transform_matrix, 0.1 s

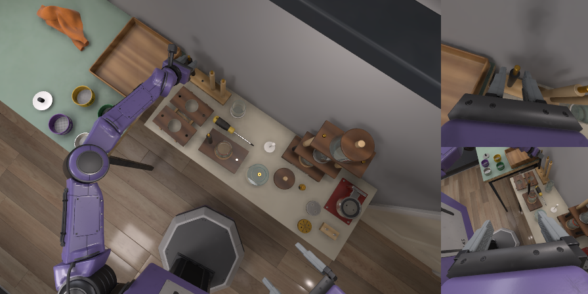R 329 -123 1214, 23 70 -67, 94 -33 -2, 94. L 778 399 900, 75 0 -66, 0 -100 0, 36. Base. Camera 428 89 1794, 13 6 -99, 45 -89 0
right matrix: 0.237 0.943 0.233 0.329 0.629 -0.332 0.703 -0.123 0.741 -0.020 -0.671 1.214; gripper: 0.094
left matrix: 0.661 0.002 0.750 0.778 0.002 -1.000 0.000 0.399 0.750 0.001 -0.661 0.900; gripper: 0.036
base: 0.000 0.000 0.000

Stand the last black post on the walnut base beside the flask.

right matrix: 0.236 0.943 0.233 0.328 0.628 -0.331 0.704 -0.124 0.741 -0.019 -0.671 1.214
left matrix: 0.658 0.002 0.753 0.788 0.002 -1.000 0.001 0.399 0.753 0.001 -0.658 0.891
